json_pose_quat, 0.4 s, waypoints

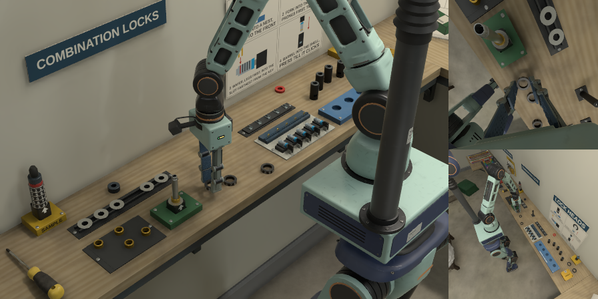R 367 164 44, 0 -1 -100, 97 -24 0, 33. Base. Camera -614 1102 1154, 56 -57 -60, -71 -71 0
{"arm": {"position": [0.367, 0.164, 0.044], "rotation": [0.002, 0.788, 0.616, -0.002], "gripper": 0.033}, "base": [0.000, 0.000, 0.000]}

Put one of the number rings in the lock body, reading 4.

{"arm": {"position": [0.369, 0.182, 0.115], "rotation": [0.001, 0.737, 0.675, -0.003], "gripper": 0.030}}
